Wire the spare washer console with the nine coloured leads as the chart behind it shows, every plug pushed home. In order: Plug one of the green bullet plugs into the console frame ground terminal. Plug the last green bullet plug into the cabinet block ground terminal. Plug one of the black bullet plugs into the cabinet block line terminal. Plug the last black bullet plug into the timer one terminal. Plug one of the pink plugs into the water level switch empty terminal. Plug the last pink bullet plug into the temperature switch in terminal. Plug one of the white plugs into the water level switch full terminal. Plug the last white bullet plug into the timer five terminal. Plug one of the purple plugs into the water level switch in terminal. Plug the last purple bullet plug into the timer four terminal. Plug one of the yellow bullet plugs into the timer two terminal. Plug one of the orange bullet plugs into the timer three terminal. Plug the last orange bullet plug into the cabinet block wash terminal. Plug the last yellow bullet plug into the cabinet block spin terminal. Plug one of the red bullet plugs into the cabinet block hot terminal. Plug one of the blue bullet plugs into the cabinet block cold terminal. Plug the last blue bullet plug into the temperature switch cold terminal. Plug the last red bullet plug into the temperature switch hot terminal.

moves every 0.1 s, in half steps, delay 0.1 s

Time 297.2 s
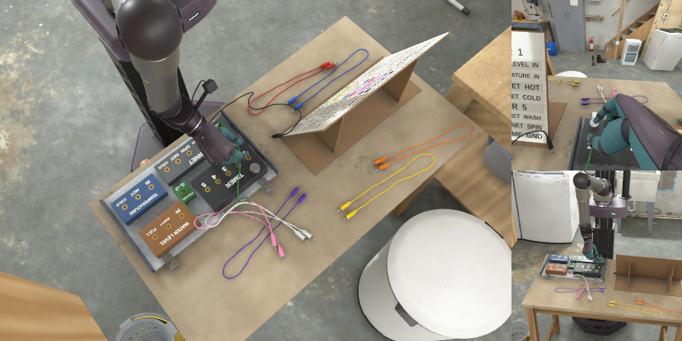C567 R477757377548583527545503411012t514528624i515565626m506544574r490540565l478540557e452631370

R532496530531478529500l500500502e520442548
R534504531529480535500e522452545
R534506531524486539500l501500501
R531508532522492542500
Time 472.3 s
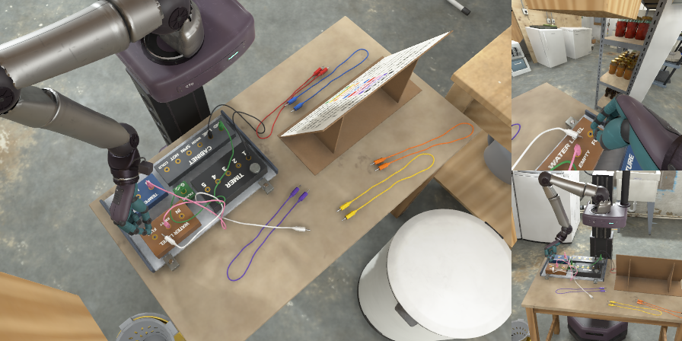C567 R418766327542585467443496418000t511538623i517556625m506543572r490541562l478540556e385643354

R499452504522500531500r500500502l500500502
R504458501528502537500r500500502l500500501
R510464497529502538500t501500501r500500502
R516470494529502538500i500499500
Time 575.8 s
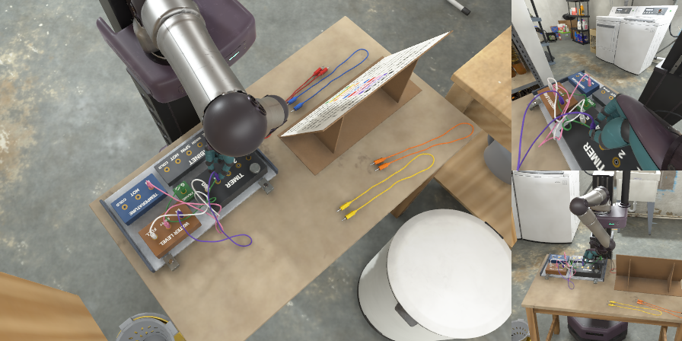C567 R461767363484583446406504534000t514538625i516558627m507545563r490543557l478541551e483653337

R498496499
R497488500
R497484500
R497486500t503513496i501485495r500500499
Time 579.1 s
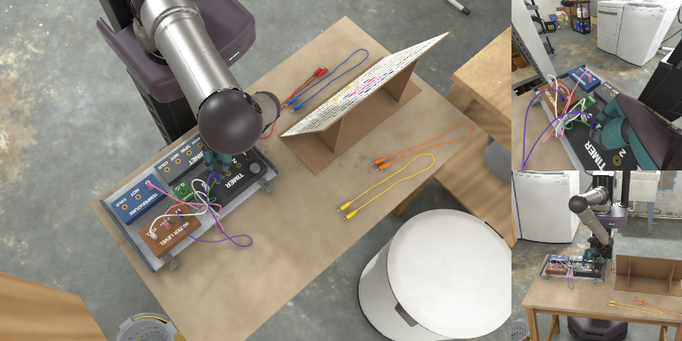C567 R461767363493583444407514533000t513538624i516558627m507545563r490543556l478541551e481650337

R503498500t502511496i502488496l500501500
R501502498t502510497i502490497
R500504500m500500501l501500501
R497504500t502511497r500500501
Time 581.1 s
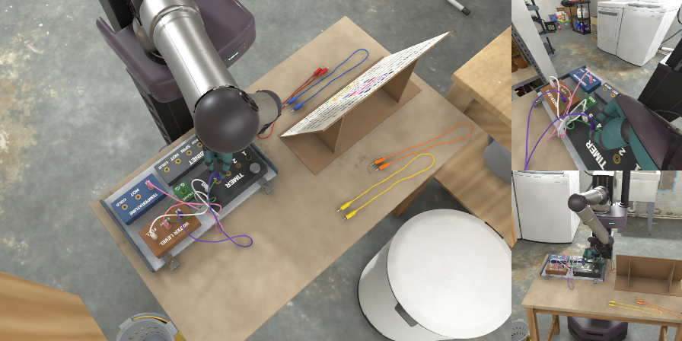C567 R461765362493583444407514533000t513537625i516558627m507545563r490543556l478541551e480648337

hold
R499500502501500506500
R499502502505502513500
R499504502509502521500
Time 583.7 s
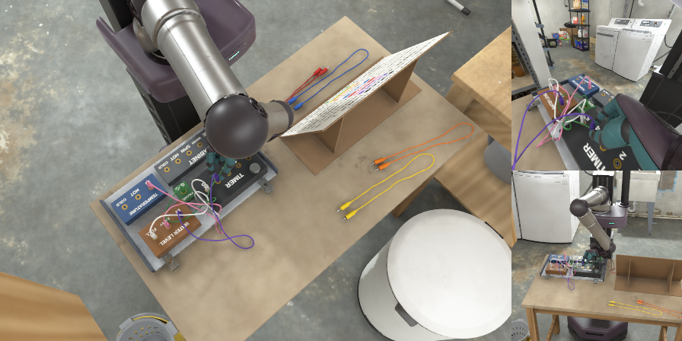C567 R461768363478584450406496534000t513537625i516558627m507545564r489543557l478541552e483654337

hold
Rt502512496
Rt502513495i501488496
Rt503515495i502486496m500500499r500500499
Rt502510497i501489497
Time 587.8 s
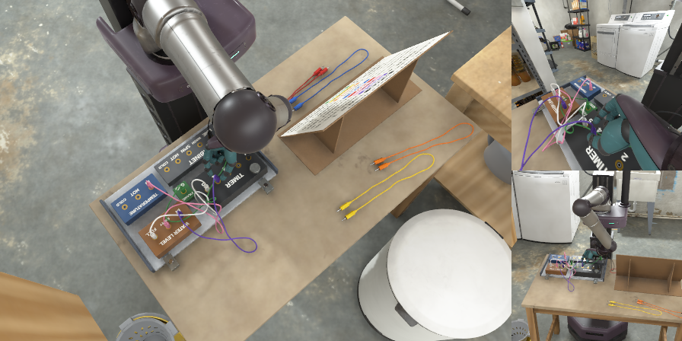C567 R460765362479579443406500534009t515530624i515564625m506543574r490540566l479539559e487654339

hold
Rt500504500i501495500
Rt500504500i501495500
Rt500504500i501495500
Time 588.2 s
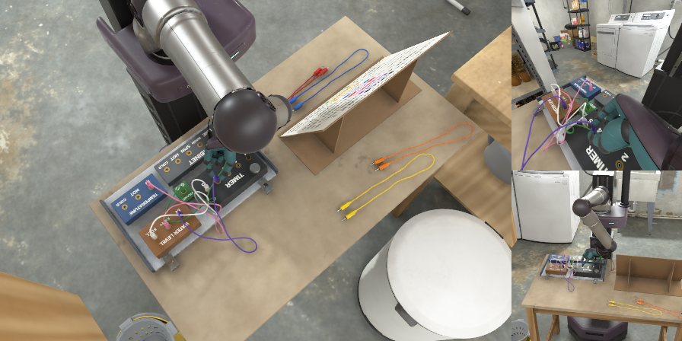C567 R460765362479579442406500534003t515534624i516559626m506543574r490540566l479539559e487654339

Rt500504500i500495500
Rt500504500i501494500
Rt499500500i500498499
Rt500504498i501494497m500500499r500500499
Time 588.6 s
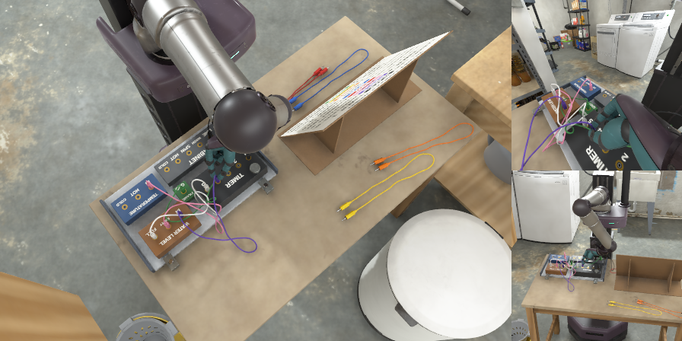C567 R460765362479579442406500534000t515537625i517555626m506543574r490540566l479539559e487654339

Rt501511497i502488496m500500497r500500497l500500498
Rt501514496i502486496l501500497
R499504502m500500497r500500497
R499508502i502487495m500500497r500500497l501501497
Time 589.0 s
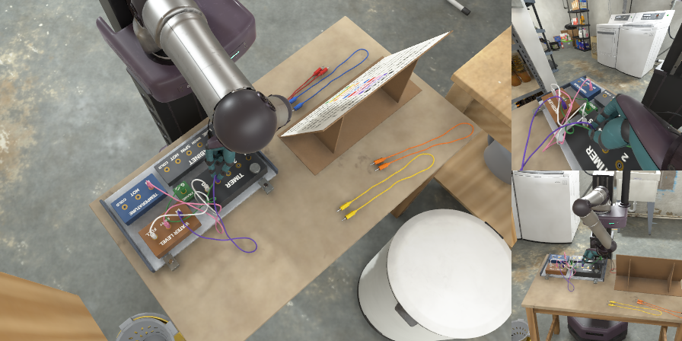C567 R460765362479579442406500534000t515537625i516553626m506543572r490540563l479539557e487654339

R500512500i502486495m500500497r500500497
R500514500m500500497r500500497l500500498
Rm500500497r500500497l500500498
R500512500
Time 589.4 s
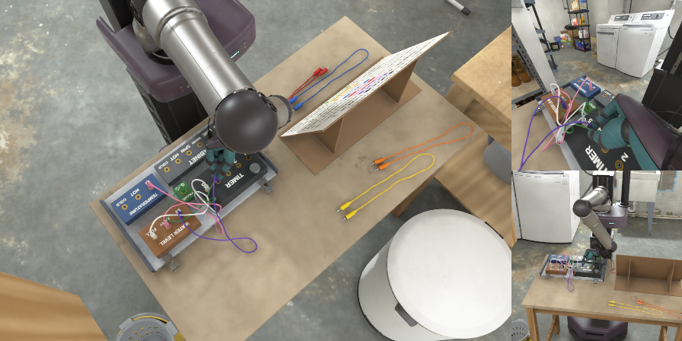C567 R460766363478579442406500534000t517537625i516553626m506544568r490540560l479539554e487654339

Rm500500497r500501498l500501498
hold
Rt499509497i502491497m500501498l500501499
hold
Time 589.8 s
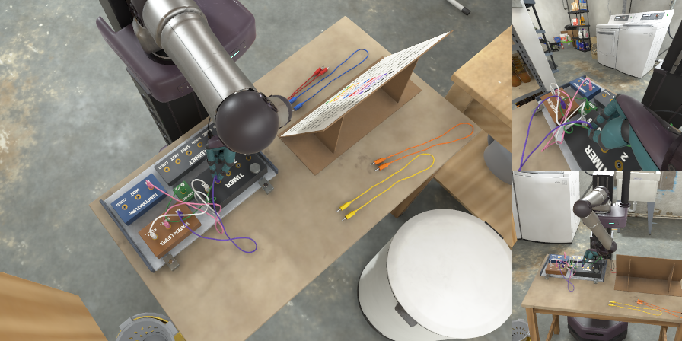C567 R460766363478579442406499534000t517537625i516553626m506544565r490541558l479540552e488655339

Rm500500501r499501501l500500501
hold
hold
R498510499m500500502r500500501l501500501
R498512499
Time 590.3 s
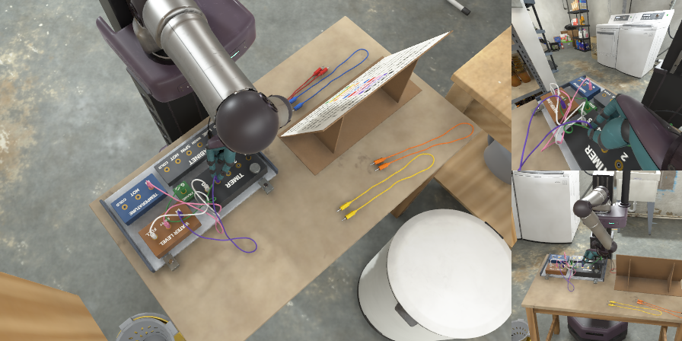C567 R460766363478579442406500534000t517537625i517553626m506544565r490542559l478540553e488655339

R498514499
R498516499
hold
R498510499
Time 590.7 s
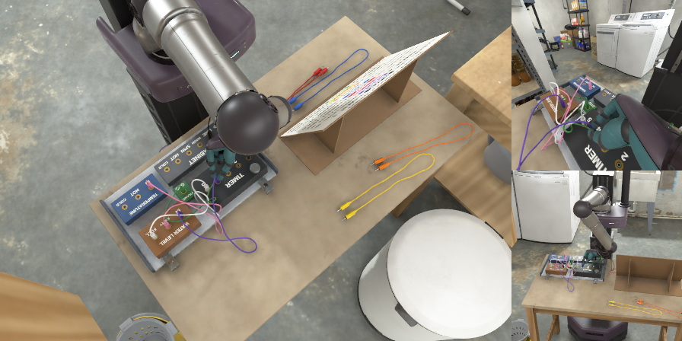C567 R460767363478579442406500534000t517537625i517553626m506544567r490542559l479540554e488656339

R498512499
hold
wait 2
R500512500
hold
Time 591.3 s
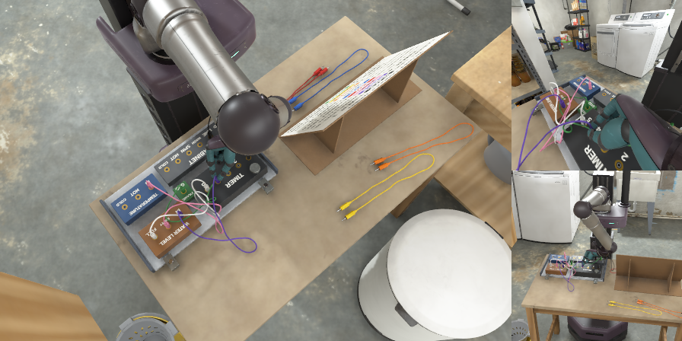C567 R460768363478578442406500534000t517537625i517553626m506544567r490542559l479540554e488656339

hold
hold
R498504499
R499498502
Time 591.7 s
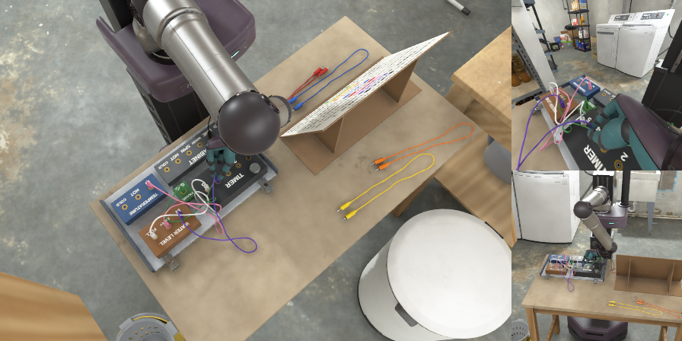C567 R460768363478578442406499534000t517537625i518553626m506544567r490542559l479540554e488656339

Rt498505498i500496498m500500502r500500502l500500502
R499498502t498498499i499505499m500500505r500498503l501498503
R497500500t499493500i498511500m500500506r500498504l501498503
Rt499492500i498511499m500500505r500498504l500498503
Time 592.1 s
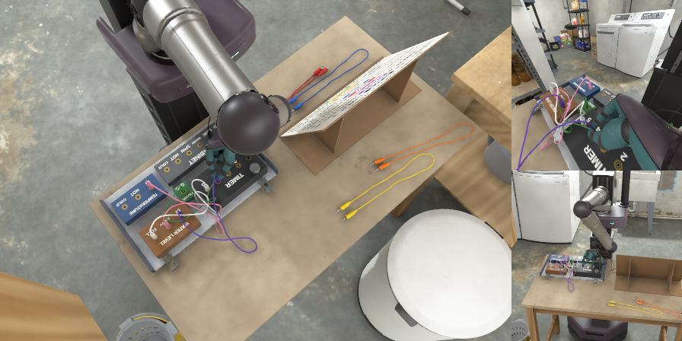C567 R460767363479579442406500534000t516536624i517554626m506544569r490541561l479540555e488656339

R497500500m500500502r500500502l500500502
Rm500500501r500500502
Rr500501501l500501501
Rr500501501
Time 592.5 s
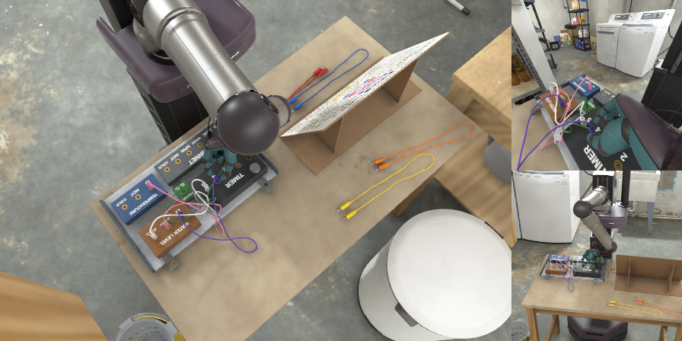C567 R460767363479579442406500534011t515529624i515565625m506544574r490540565l479539559e488656339

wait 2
R501486508e496494499
R504470515
R507448522500496503500
R508432523503488507500
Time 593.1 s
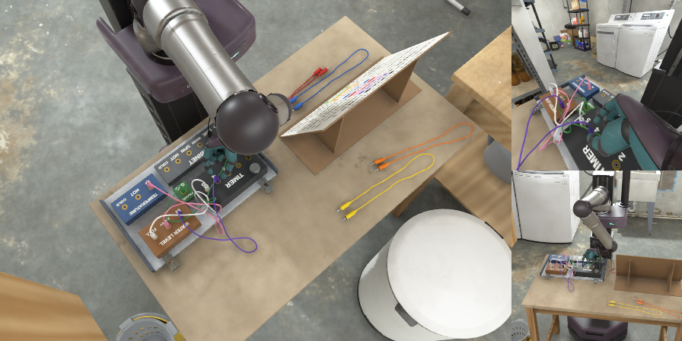C567 R461765364479579442406500534011t515528624i515565625m506544574r490541566l478539559e487655339

R516430509505478511500
R525436489506468516500
R536456467504460518500
R544474455503456520500
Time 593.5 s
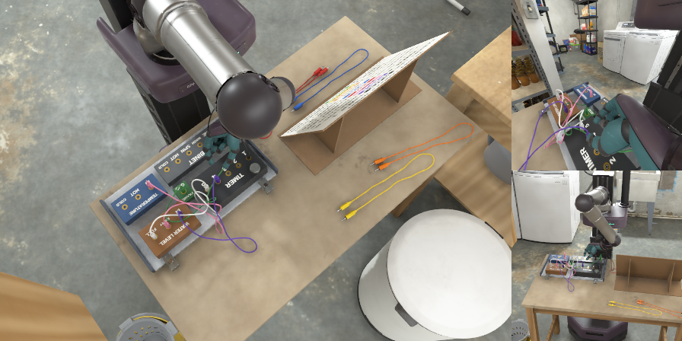C567 R463754366481579442403494524011t515528624i515565625m506544574r490541566l478539559e489646342

R546488452502456518500e531496522
R545494454500456517500e529502518
R541498456500454514500e529504521
R538498456498452513500
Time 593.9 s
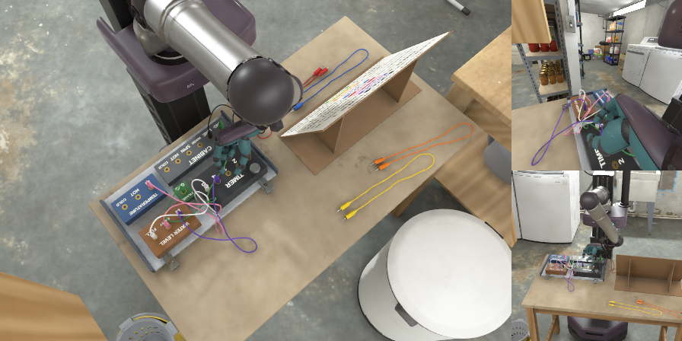C567 R471751358487579440401483499011t515528624i515565625m506544574r490541566l478539559e494644346

R536498459499452512500
R535498461499452509500
R534500463499452509500
R534502465500452507500
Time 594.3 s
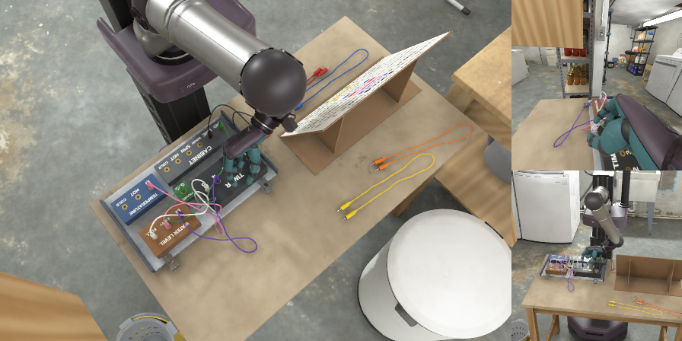C567 R479751351499578438407476472011t515528624i515565625m506544574r490541566l478539559e498644350

R535502468500452507500
R535502471499452504500
R536502474500452503500
R535504475502452504500
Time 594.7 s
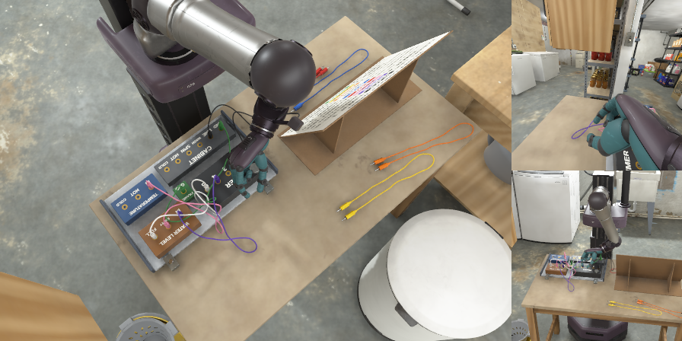C567 R485751345513578439419472448011t515528624i515565625m506544574r490541566l478539559e502643354

R535506478502452504500
R535506481503452502500
R536506484503452502500
R538506485504452501500
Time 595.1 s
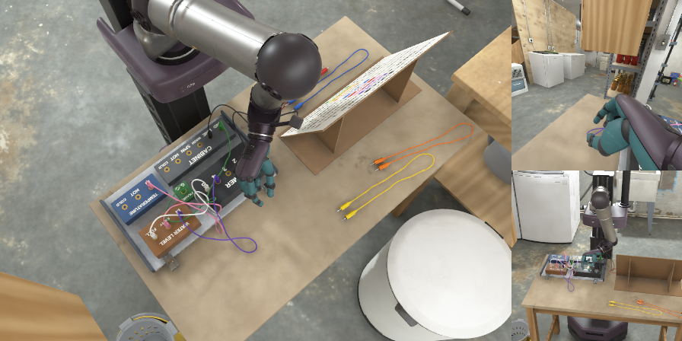C567 R492752341527579446438472427011t515528624i515565625m506544574r490541566l478539559e504642356

R536508487506452502500
R537508489506452502500
R536508491508452503500
R537508492508454503500
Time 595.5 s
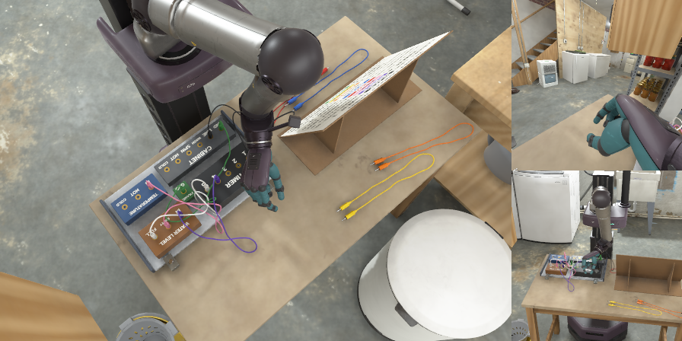C567 R500754339540581458461474412011t515528624i515565625m506544574r490541566l478539559e505641357

R538510495508454503500
R538510495508454503500
R540510496509452504500
R540510496511452505500
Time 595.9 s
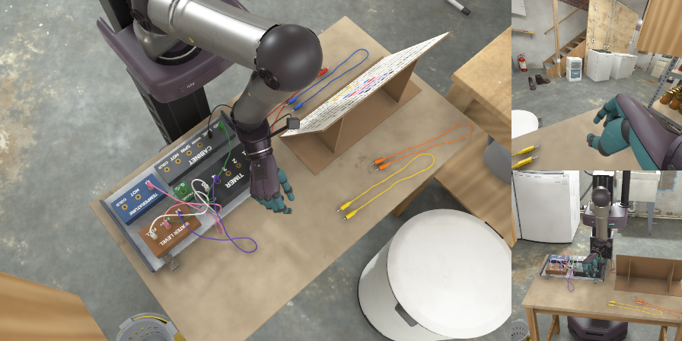C567 R507756339548584474487477404011t515528624i515565625m506544574r490541566l478539559e504639357

R541512497510452507500
R543512498510454507500
R544512497510454507500
R544512497511454508500
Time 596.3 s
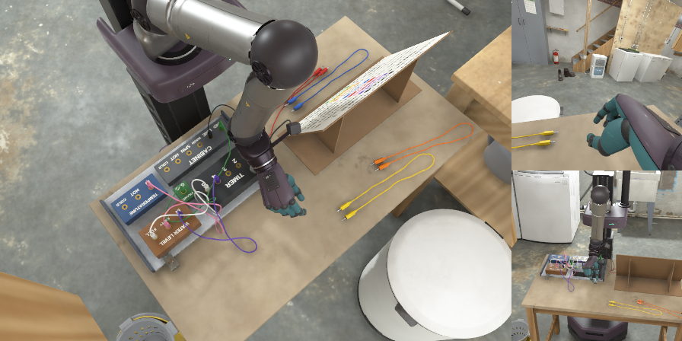C567 R515758339549587492515483403011t515528624i515565625m506544574r490541566l478539559e502636357

R546516498512454511500
R547518496512454511500
R548524497511454513500
R548530497511456513500
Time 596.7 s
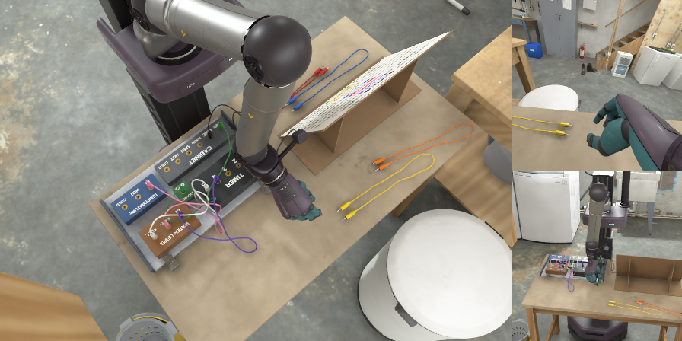C567 R523761339544589511541491409011t515528624i515565625m506544574r490541566l478539559e499633356

R543542498507464510500
R537550499507472507500
R524552500504482505500
R512546501
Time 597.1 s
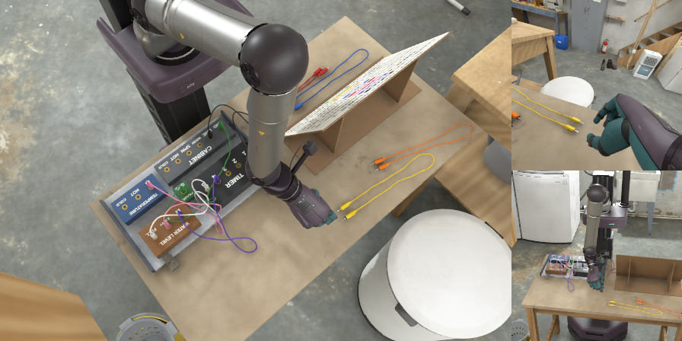C567 R530768339534591525560499420011t515528624i515565625m506544574r490541566l478539559e499636354

R502530501
R499514502
hold
hold
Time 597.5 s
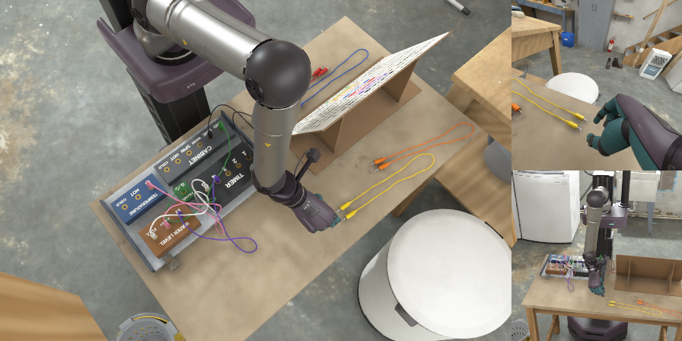C567 R532774340532591527564500423011t515528624i515565625m506544574r490541566l478539559e500642352

hold
R512504511507504490500
R525510520514506480500
R535516527519510469500e484552467
R538518529523510465500e479566461
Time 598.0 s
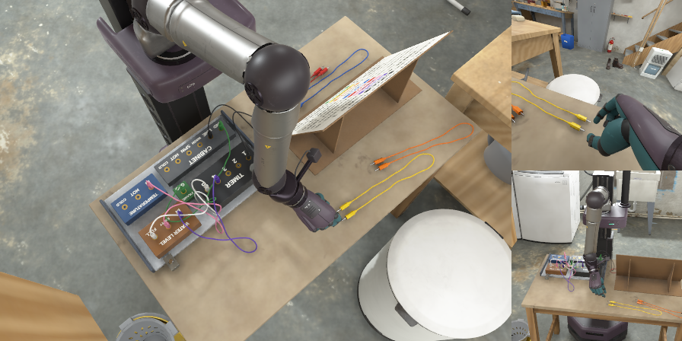C567 R534775341536589529562500422011t515528624i515565625m506544574r490541566l478539559e499644351

R538522529522512462500e479578463
R533528526520510465500
R523536519515508476500
R512540511
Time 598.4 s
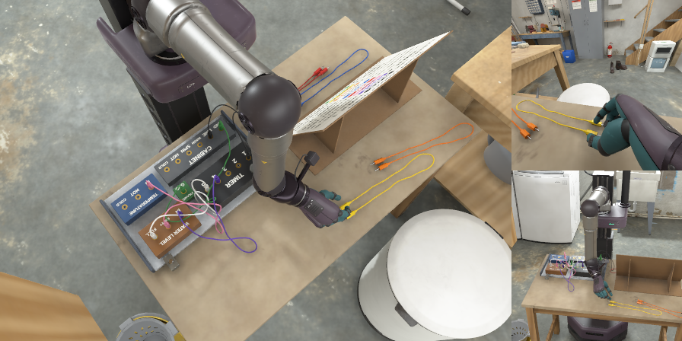C567 R541778346555575536557498418011t515528624i515565625m506544574r490541566l478539559e496655345

R501538506
R497530500
R498520499
R500510497
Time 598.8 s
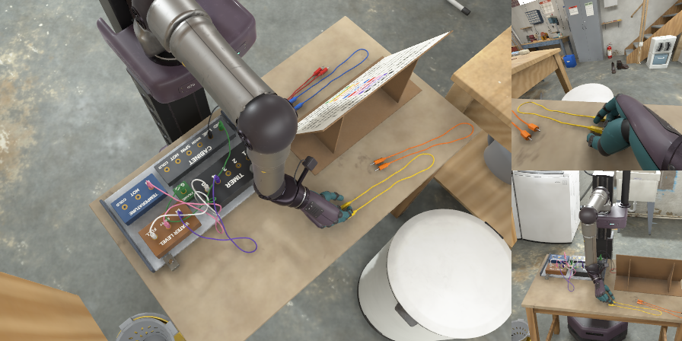C567 R543785347560571538556498417011t515528624i515565625m506544574r490541566l478539559e495664343

R500508497i500500501
R501510498
R500510500t498501500
Rt498504499i500498499
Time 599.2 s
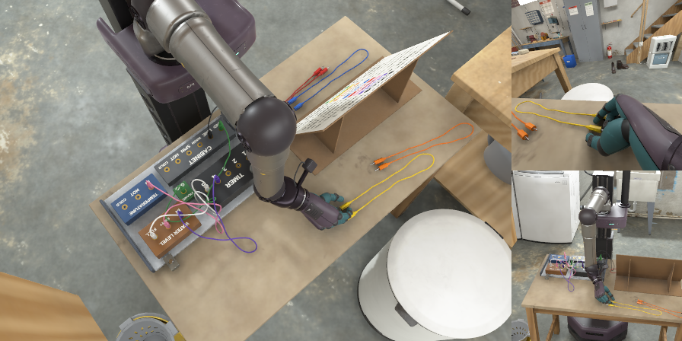C567 R543786347560570538556497417011t518528624i516564625m506544574r490541566l478539559e495665343

R500510503500500500500t497509498i500494498m500500497r500500498l501501498
Rt497510498i500493498r500500497
Rt497508498m500500497l501500497
Rm500500497r500500497l500500498
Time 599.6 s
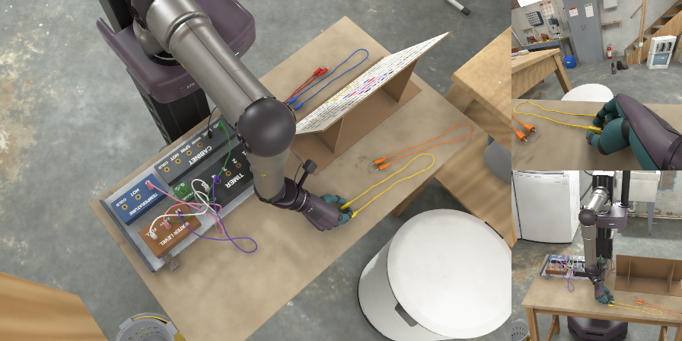C567 R544786346561570538556497417004t518533623i516560624m506544572r490541564l479540558e495666343

Rm500500497r500500497l500500498
hold
Ri500496499m500500497r500500497l501501498
hold
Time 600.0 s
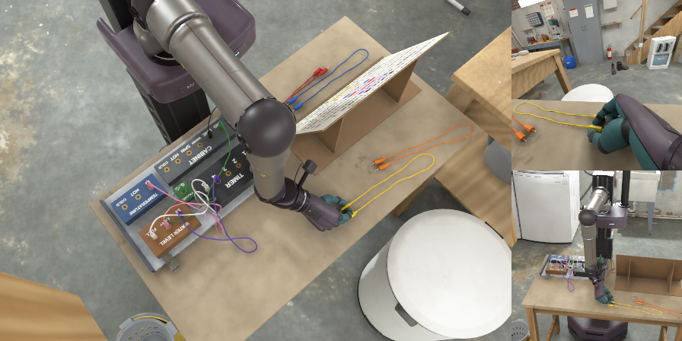C567 R544786346561570537555496417001t518536623i516559624m506544568r490540560l479540555e495666343

R495498504t498502500m500500497r500501497l500501498
R495480497
R487468481500498503500m500500497l500500498
R474460457503496502500i500498500m500501498r500501499l500501499
R457468433505492503500t500501500m500500499
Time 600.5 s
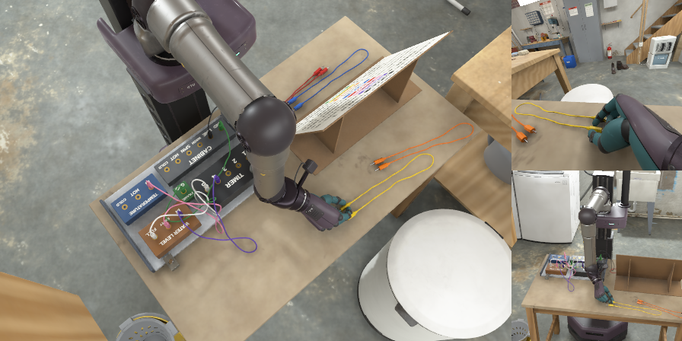C567 R543784345560570538556497417000t516536623i516557623m506544565r490541558l479541552e494664342

R440480411508488506500t500501500i500499500m500500501l500500501e459476476
R442490412508488506500t499500502i500501502m500499511r500498509l501497508e462488478
R459496444e478496487
Rt499501501i500499501e486498492
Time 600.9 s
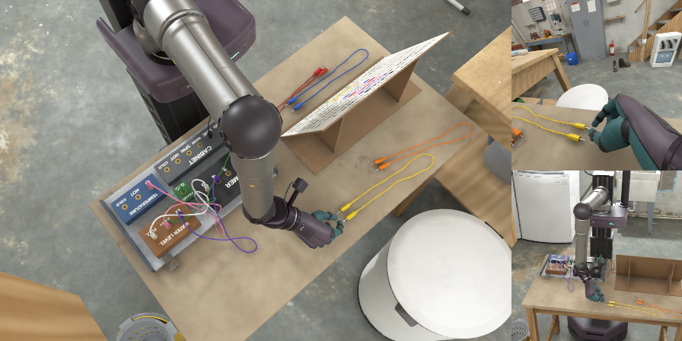C567 R535780333556570544560502420000t516538623i516556624m507544567r490541559l479540554e488658339

R493498495t500505500i500495500
Rt500505500
Rt500504500i501495500
Rt500503499i501496499m500500499
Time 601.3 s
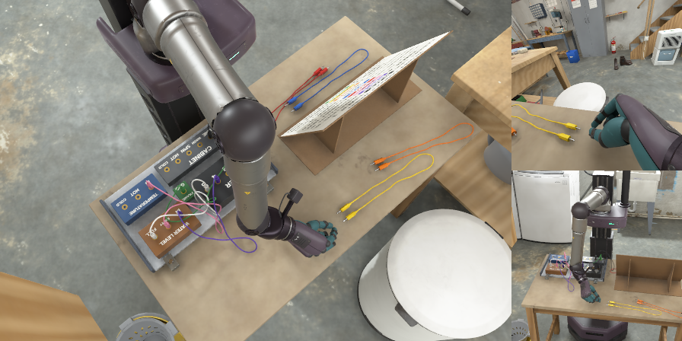C567 R533780330555570545561503421000t515541625i516554626m506544575r490540566l479539560e486658338

Rt500500499i500499499
Rt500495500i499505500
Rt500489500i499511500m500500501
Rt500489500i499511500m500500501
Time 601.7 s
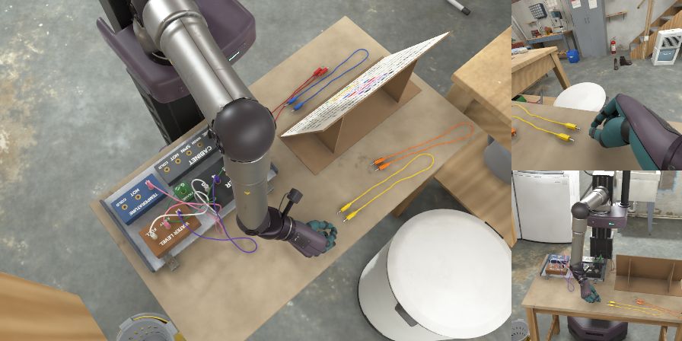C567 R533780329555570545561503421000t515540624i516554625m506544574r490540566l479539560e486658338

hold
hold
hold
hold
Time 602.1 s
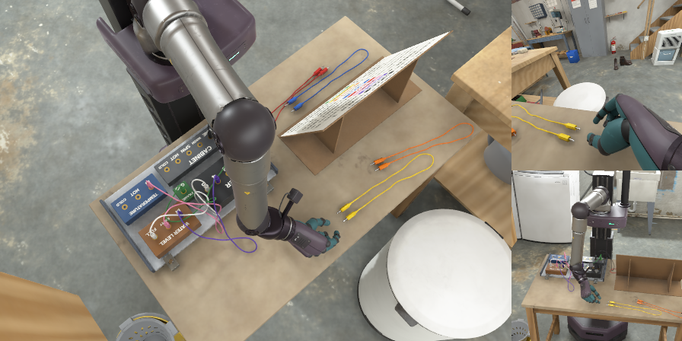C567 R533780329555570545561503421010t515529624i515565625m507544575r490540566l479539560e486658338

hold
R509498519494500501500
R522496538488502504500
R537494563480504508500
R544494576474504509500
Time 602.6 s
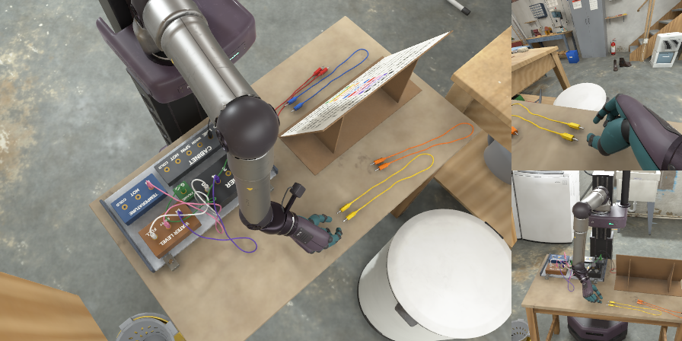C567 R535780333554573542561501421011t515529624i515565625m507544575r490540566l479539560e487658339

R545494578473504510500
R537498568477502508500
R524512546
R510528524493500503500
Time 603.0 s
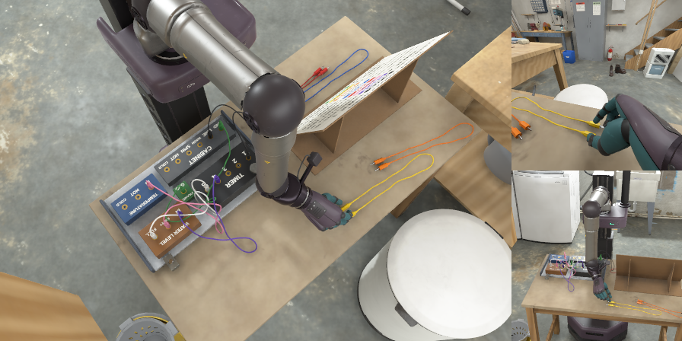C567 R542780344551581530560492420011t515529624i515565625m507544575r490540566l479539560e498655346

R501532508
R499528502
R500518500
R501512498e508516506
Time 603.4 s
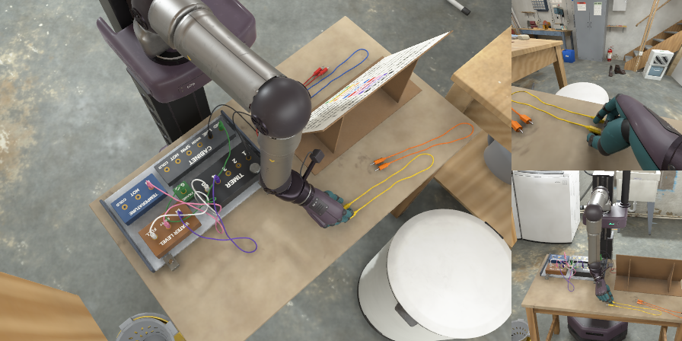C567 R543785346550582529560492420011t515529624i515565625m507544575r490540566l479539560e501659348

R500510497e508514506
R501512498e507516505
Rt498504500i500495500e503512502
hold
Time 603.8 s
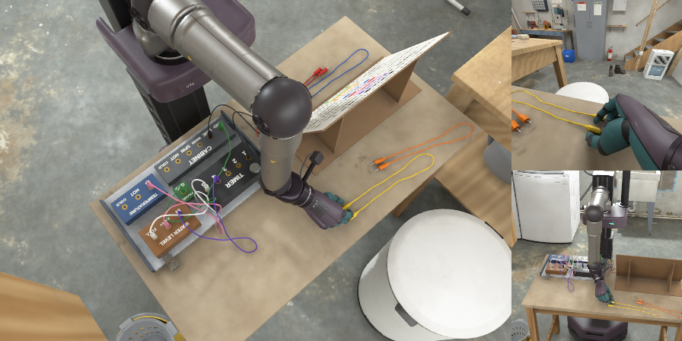C567 R543785345550581529560492420010t519529624i515565625m507544575r490540566l479539560e501660348

Ri500495500
R502508501t495504500i500494500
Rt495504500i501495500
Rt495504500i501494500
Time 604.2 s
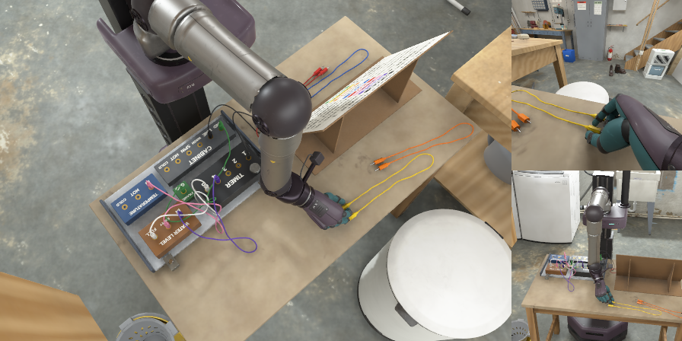C567 R543786345550581529560492420005t520531625i516558626m507544575r490540566l479539560e501660348

Rt495505500i501494500
Rt495502499i500498499
Rt496506498i501494498m500500499r500500499l500501499
Rt496510496i502491496m500500497r500500497l500500497
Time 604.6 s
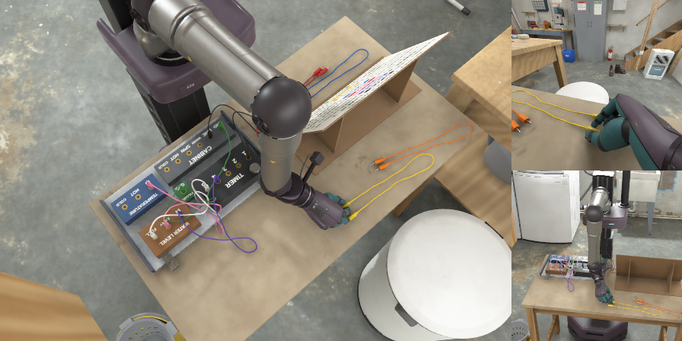C567 R543786345550581529560492420002t520532625i516555626m507544575r490540566l479539560e501660348

Rt496510497
Ri501492497m500500497r500500497l501500497
Rm500500497r500500497l501501497
Rm500500497
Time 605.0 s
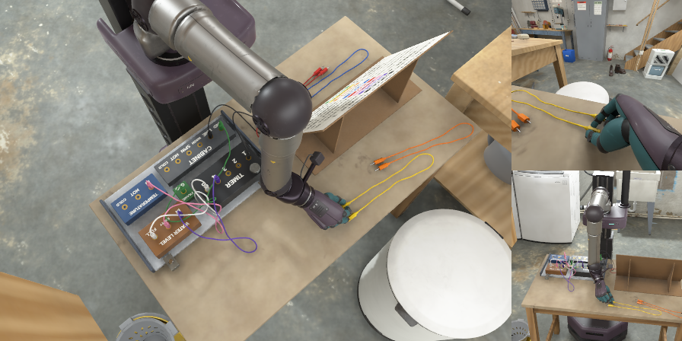C567 R543786345550581529560492420001t520533624i517554625m507544571r491540562l479539556e501661348

Rm500500497r500500497l500500498
Rm500500497r500500497l500500498
hold
R499502502m500500497r499501498l500501498
R497500500
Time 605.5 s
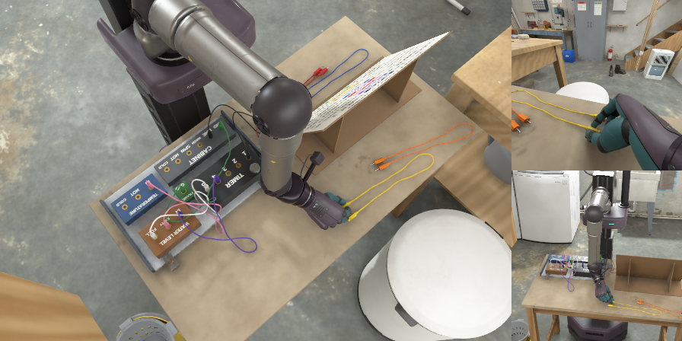C567 R543786345550581529560492420001t520533624i516554625m507544567r491540558l479540553e501661349

R491498496m500500497
R483498490m500501498r500501499l500501499
R469498481
R460500474
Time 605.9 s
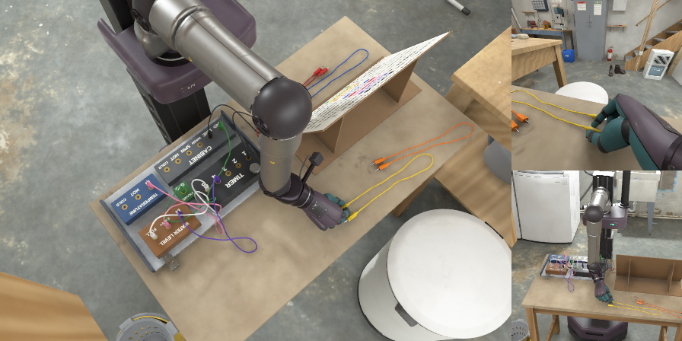C567 R542786345550582529560492420001t519534624i516554626m507545564r490541557l479541551e501660348

R447500465m500500499r500502499
R437500458t498508498i501492497
R427500451
R421500446t498509498i501491497
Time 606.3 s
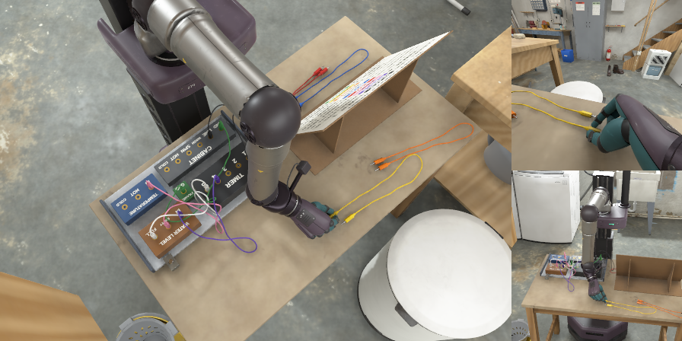C567 R534786338550582529560492420001t519534624i516554626m507545563r490543556l478541551e496660344

R417500441e453506469
R418500439e458508473
R417500437
R417500437
